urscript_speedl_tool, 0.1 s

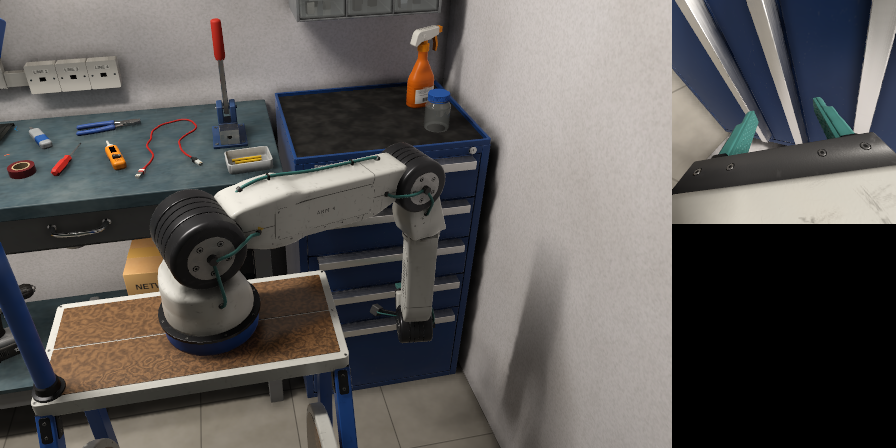R 168 1112 1238, -5 44 90, -5 -90 44, 78. Camera 1258, -1 57 82, 100 1 0

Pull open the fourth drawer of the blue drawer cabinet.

speedl(in_tool([0.009, -0.050, 0.070, -0.71, 0.19, -0.03]), a=5)
rq_move(74)
